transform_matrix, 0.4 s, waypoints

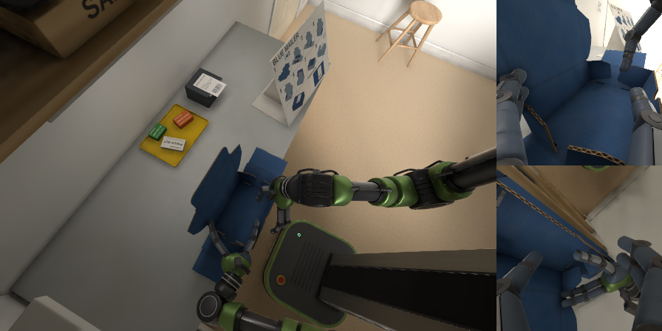R 418 0 901, 3 41 -91, -78 58 24, 97, tips 0 -58 146, 12 56 146, -12 56 146. L 497 77 876, 53 -85 -2, -85 -52 -10, 126, tips 0 76 145, 12 -74 147, -12 -74 147. Base. Camera 470 178 1617, 10 -38 -92, -89 -45 9
right matrix: -0.627 -0.778 0.027 0.418 -0.704 0.582 0.407 0.000 -0.332 0.236 -0.913 0.901; gripper: 0.097; thumb: 0.000 -0.058 0.146; index: 0.012 0.056 0.146; middle: -0.012 0.056 0.146
left matrix: -0.073 -0.845 0.529 0.497 -0.070 -0.525 -0.848 0.077 0.995 -0.099 -0.021 0.876; gripper: 0.126; thumb: 0.000 0.076 0.145; index: 0.012 -0.074 0.147; middle: -0.012 -0.074 0.147
base: 0.000 0.000 0.000

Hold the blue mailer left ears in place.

right matrix: -0.676 -0.737 0.014 0.416 -0.665 0.618 0.419 -0.017 -0.318 0.274 -0.908 0.906; gripper: 0.078; thumb: 0.000 -0.045 0.146; index: 0.012 0.043 0.146; middle: -0.012 0.043 0.146
left matrix: -0.069 -0.846 0.529 0.495 -0.059 -0.526 -0.849 0.076 0.996 -0.090 -0.013 0.874; gripper: 0.118; thumb: 0.000 0.063 0.145; index: 0.012 -0.062 0.147; middle: -0.012 -0.072 0.147
